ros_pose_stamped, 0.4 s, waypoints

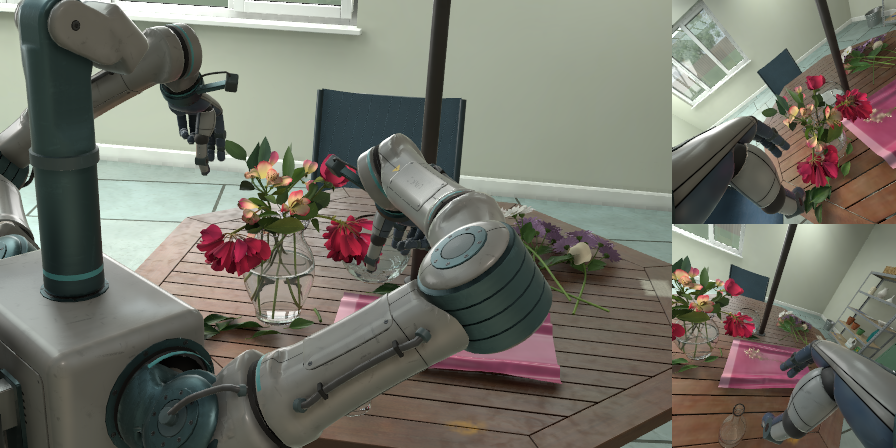R 529 -11 285, 2 32 -95, 98 18 8, 62, tips 15 11 122, 24 89 123, 6 87 123, -9 31 77, -18 32 69. L 457 321 361, 6 -4 -100, -78 -63 -2, 53, tips 15 -13 122, 24 -82 123, 6 -80 123, -9 -32 79, -18 -32 71. Camera -310 -741 756, 66 66 -36, 72 -69 4
right_pose: {position: {x: 0.5289, y: -0.0112, z: 0.2854}, orientation: {x: -0.628, y: -0.761, z: -0.130, w: 0.094}}
right_gripper: {position: 0.0624}
right_thumb: {thumb_x: 0.0152, thumb_y: 0.0108, thumb_z: 0.1223}
right_index: {index_x: 0.0236, index_y: 0.0890, index_z: 0.1229}
right_middle: {middle_x: 0.0060, middle_y: 0.0873, middle_z: 0.1231}
right_ring: {ring_x: -0.0086, ring_y: 0.0312, ring_z: 0.0774}
right_little: {little_x: -0.0181, little_y: 0.0322, little_z: 0.0694}
left_pose: {position: {x: 0.4566, y: 0.3211, z: 0.3607}, orientation: {x: 0.902, y: -0.431, z: 0.036, w: 0.004}}
left_gripper: {position: 0.0530}
left_thumb: {thumb_x: 0.0152, thumb_y: -0.0129, thumb_z: 0.1222}
left_index: {index_x: 0.0240, index_y: -0.0817, index_z: 0.1233}
left_middle: {middle_x: 0.0059, middle_y: -0.0800, middle_z: 0.1231}
left_ring: {ring_x: -0.0089, ring_y: -0.0316, ring_z: 0.0785}
left_little: {little_x: -0.0184, little_y: -0.0321, little_z: 0.0708}

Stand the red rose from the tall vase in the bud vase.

right_pose: {position: {x: 0.5231, y: -0.0204, z: 0.2619}, orientation: {x: -0.649, y: -0.703, z: -0.235, w: 0.171}}
right_gripper: {position: 0.0582}
right_thumb: {thumb_x: 0.0151, thumb_y: 0.0118, thumb_z: 0.1216}
right_index: {index_x: 0.0238, index_y: 0.0830, index_z: 0.1230}
right_middle: {middle_x: 0.0060, middle_y: 0.0823, middle_z: 0.1225}
right_ring: {ring_x: -0.0087, ring_y: 0.0316, ring_z: 0.0775}
right_little: {little_x: -0.0178, little_y: 0.0323, little_z: 0.0707}
left_pose: {position: {x: 0.5362, y: 0.3287, z: 0.3593}, orientation: {x: 0.955, y: -0.290, z: 0.068, w: 0.002}}
left_gripper: {position: 0.0473}
left_thumb: {thumb_x: 0.0153, thumb_y: -0.0181, thumb_z: 0.1213}
left_index: {index_x: 0.0230, index_y: -0.0758, index_z: 0.1227}
left_middle: {middle_x: 0.0059, middle_y: -0.0736, middle_z: 0.1221}
left_ring: {ring_x: -0.0089, ring_y: -0.0311, ring_z: 0.0766}
left_little: {little_x: -0.0174, little_y: -0.0321, little_z: 0.0698}
